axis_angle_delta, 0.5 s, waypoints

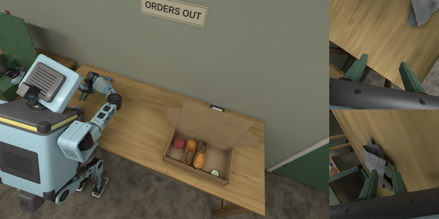R 449 57 73, -63 33 -70, 62 -33 -71, 26. L 384 356 192, 26 -36 -89, -95 -26 -17, 66. Base. Camera -200 -740 1071, 60 11 -79, 26 -96 6

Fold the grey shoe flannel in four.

right position: -3.7 2.5 -3.9; rotation: 0.45 0.90 0.00 5.0
left position: 0.0 0.0 0.0
base: 0.0 0.0 0.0
